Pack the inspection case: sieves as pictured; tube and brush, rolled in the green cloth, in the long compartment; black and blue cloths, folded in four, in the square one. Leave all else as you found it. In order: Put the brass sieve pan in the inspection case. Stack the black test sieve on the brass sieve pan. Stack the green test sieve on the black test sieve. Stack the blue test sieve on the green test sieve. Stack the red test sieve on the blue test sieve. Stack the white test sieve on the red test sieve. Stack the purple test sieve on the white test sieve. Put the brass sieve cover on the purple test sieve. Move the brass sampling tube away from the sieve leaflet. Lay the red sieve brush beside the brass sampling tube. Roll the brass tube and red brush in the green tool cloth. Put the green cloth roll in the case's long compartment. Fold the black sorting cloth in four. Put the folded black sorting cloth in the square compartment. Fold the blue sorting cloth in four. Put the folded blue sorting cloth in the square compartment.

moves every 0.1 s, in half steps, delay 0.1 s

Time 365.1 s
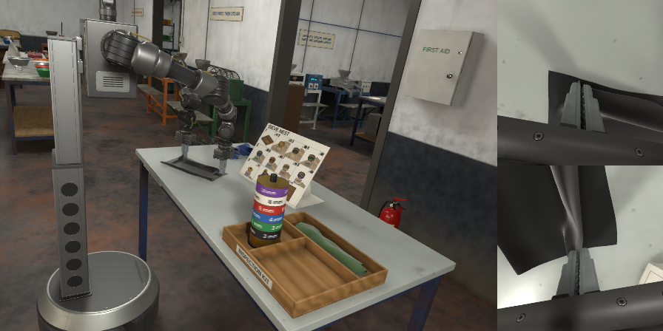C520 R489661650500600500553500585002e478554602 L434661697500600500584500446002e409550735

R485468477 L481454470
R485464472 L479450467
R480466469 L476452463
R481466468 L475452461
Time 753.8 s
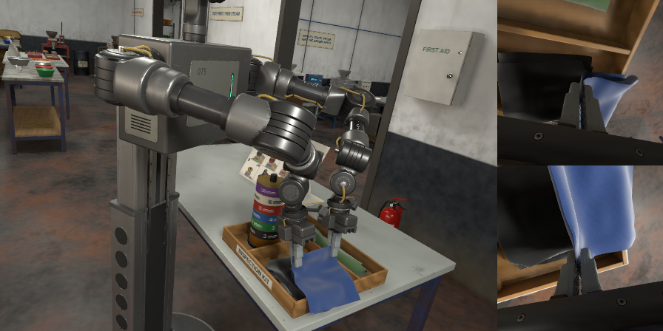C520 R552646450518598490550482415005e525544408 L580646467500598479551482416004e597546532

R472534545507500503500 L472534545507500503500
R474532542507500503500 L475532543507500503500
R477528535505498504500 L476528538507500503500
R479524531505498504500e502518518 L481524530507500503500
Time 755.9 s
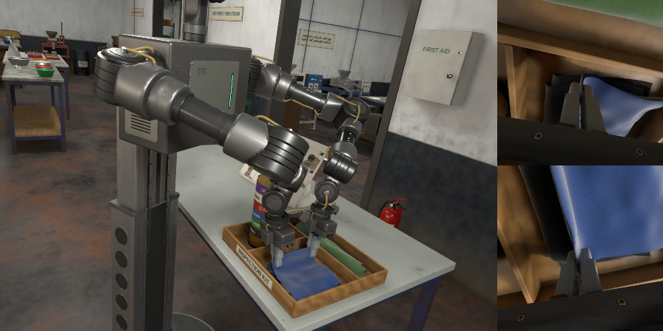C520 R542657465514599502553494415005e524556413 L570658483492599488553494415004e596554538

R493506511504498500500 L493506511
R494506509504498500500 L494504509500498504500
R495506508504500500500 L495504508
R496504505504500500500 L498502504500500504500
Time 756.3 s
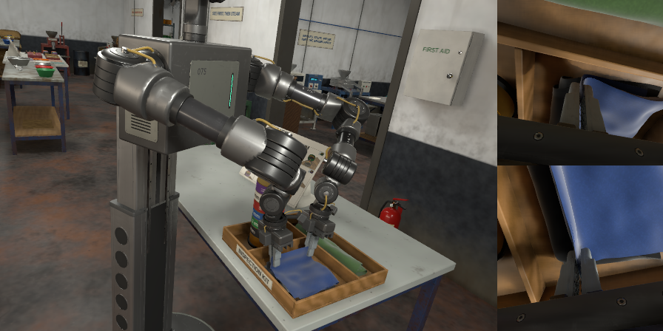C520 R541658467515599504554496416005e524558412 L569659485490599488554495416004e596555539

L498502504
R498500501
hold
hold
R498502501500500500510 L501500502500500500510
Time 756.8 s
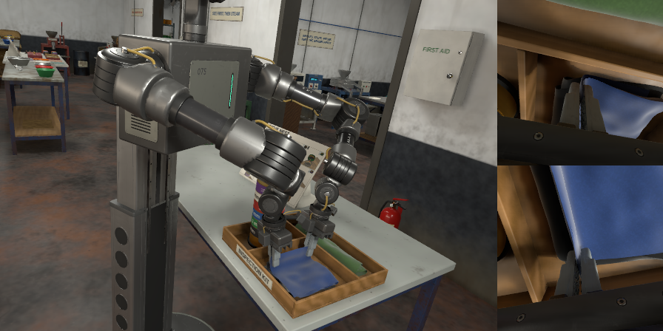C520 R541659468515599505554497416005e523558411 L569659485488599488554496416004e596555540

R497502502500500500517 L499500503500500500518
R496502505502500499500 L498500504
R495500508503500498519 L494498506499500503512
R496496509504500500500 L494496509502500503500
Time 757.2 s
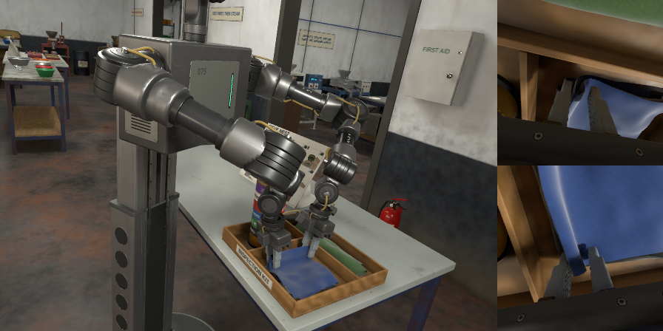C520 R540659468516599506553497416030e523559411 L569659486488599488554497416029e596555541

R496494509508500502500 L494494509506500506500
R495488510512500504500 L494488509508500509500
R494482509515500505500 L494482509510500513500
R492472510516500507500 L495474510513500511500
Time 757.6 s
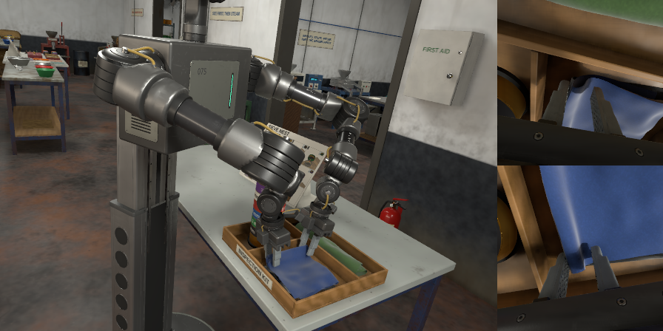C520 R540657470514598512553503416030e522559409 L568657488483598492554502416029e596554541

R494466509517500508503 L495466510516500511503
R495458510515500509500e497474472 L494458509515500509500
R498454504514500508506e498468473 L496452505513500511506
R502448499510500505500 L501450497511500507500
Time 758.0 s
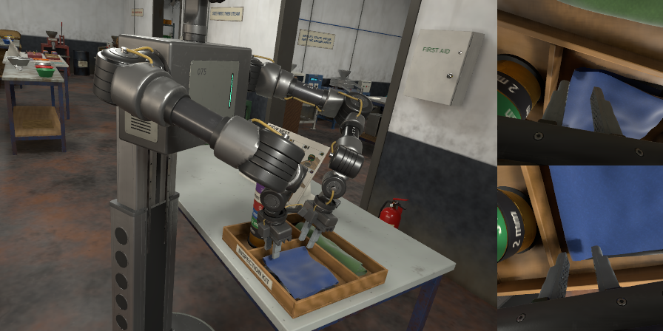C520 R538650472509597522553514416036e521556403 L567650490477597501553514417035e597550538

R507446489506500506504 L507446489507500503504
R514442477499500503500 L513442476501500497500
R520442464493498500504 L520440467496500493504
R525440457487498498500 L526438458494502490500e501448483
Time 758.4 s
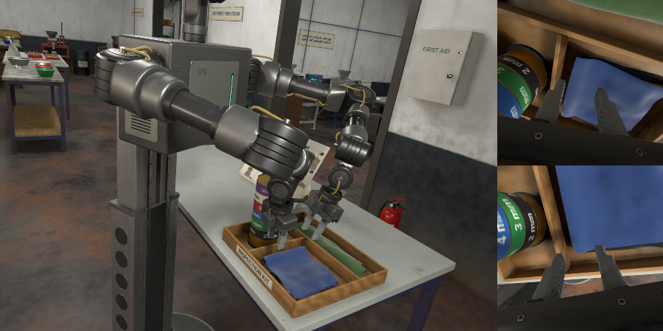C520 R540640469506597525552518417044e520548399 L568640487476597504553517417044e598543535

R528440455485498498500 L527440453491502489500e501448478
R527446456484500496500 L527446453490502487500
R524454462485500495500 L523456460491500489500
R514474477 L514474477495500491500
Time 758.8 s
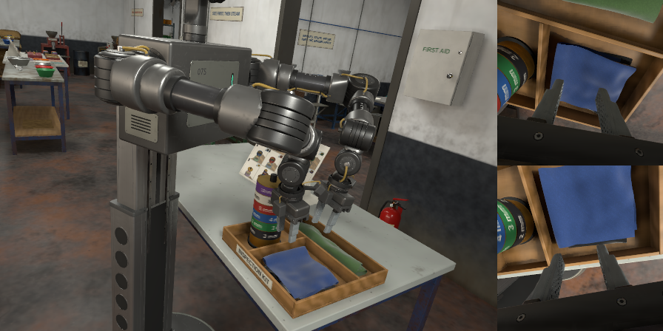C520 R545629460508599515554508416044e521536397 L574629478483599499553508416043e598533532

R506488491496500500503 L506488491498500497503
R501500497
hold
hold
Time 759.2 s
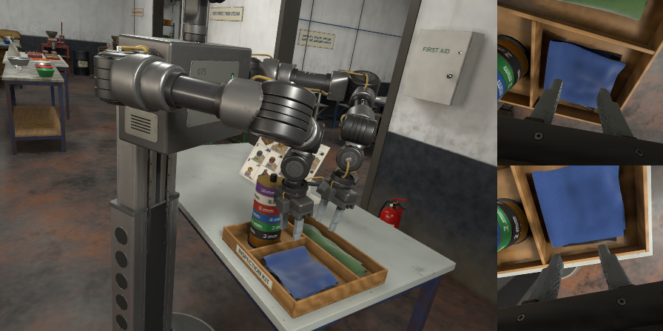C520 R547626458508599512554506416047e522532398 L575626476485599497553505416046e598531531

hold
hold
R499486494497502499510 L500490493499500498508
R498470485496502498532 L502476487498502497527
R495450473493502497500 L503458477495502496500
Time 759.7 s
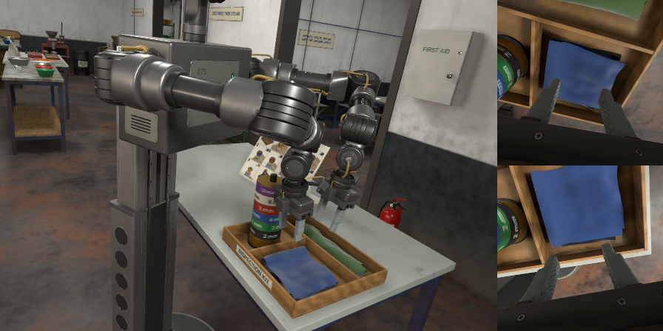C520 R547624457509599511553504415071e522530397 L575624475486599496553504416066e598529531

R490440464492504498518e489438486 L503446470494504494521
R480432451 L501434460
R467432443496502500508 L500432453498502497509
R458434434 L497430448501500497500
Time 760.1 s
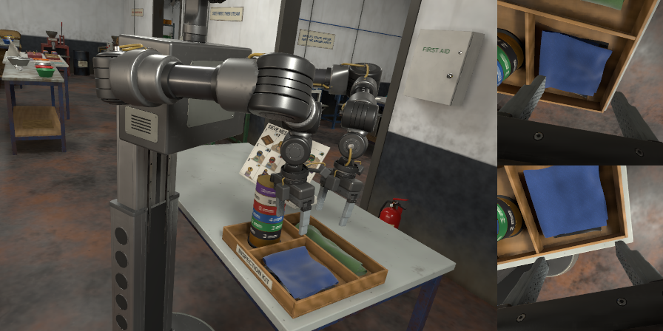C520 R544613450510599507551500414096e519521394 L576615469489599494552501414094e597524529

R457438433499500503506 L493432443501500497507
R460444438499500503500 L494438448
R463450447499500503505 L495446456502500499505
R471460459 L496456467
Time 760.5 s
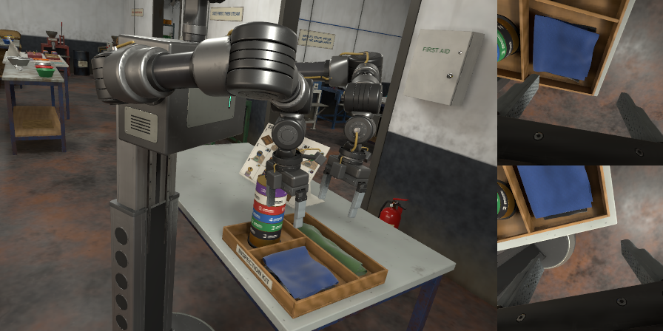C520 R536601437510599506551500414108e509511382 L574602459490599494552500415108e594516521

R477466467 L498464473
R482474474 L498474478e488476484
R486482481e478478487 L498482485
R491490489 L499488491499500498500
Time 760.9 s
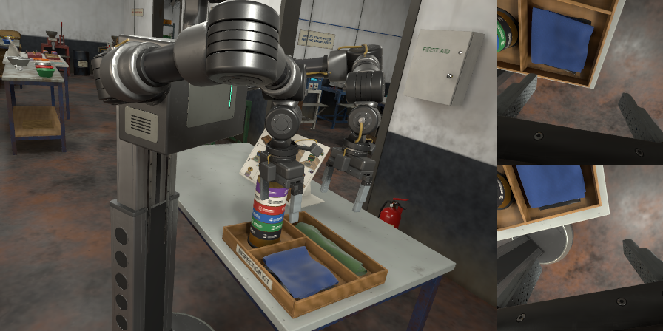C520 R531595431509599506551500414108e502506376 L574595454491599495552500414108e591510516

hold
hold
hold
hold
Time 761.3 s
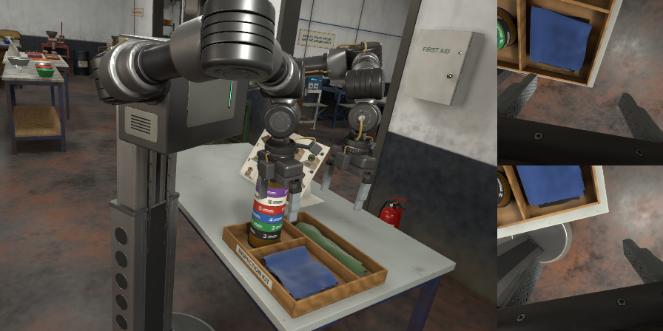C520 R531594430509599506551500414108e500504375 L574594453491599494552500414108e590509515

hold
hold
L498500501
hold
R500500500
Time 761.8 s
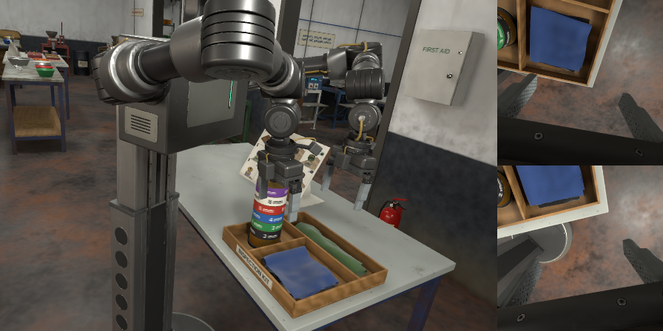C520 R531594430509599506551500414108e500504375 L574594453491599494552500414108e590509515

hold
hold
hold
hold
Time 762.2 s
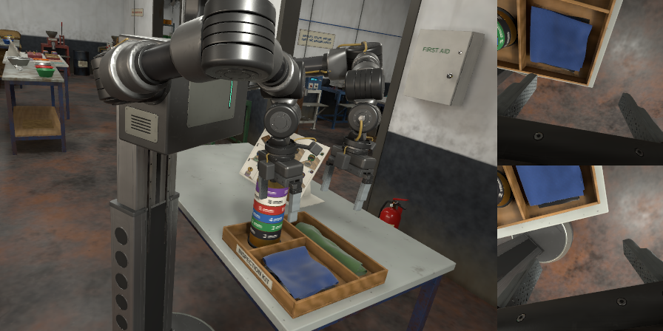C520 R531594430509599506551500414108e500504375 L574594453491599494552500414108e590509515

hold
hold
L500500500
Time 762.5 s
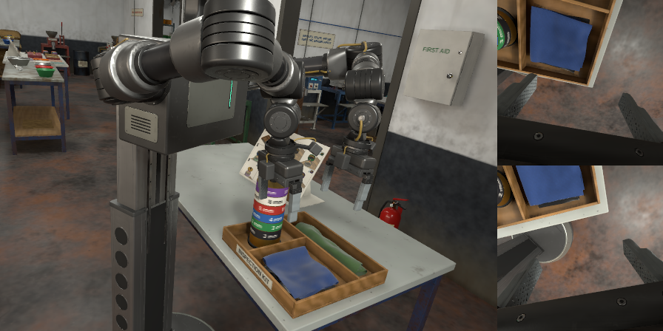C520 R531594430509599506551500414108e500504375 L574594453491599494552500414108e590509515

done
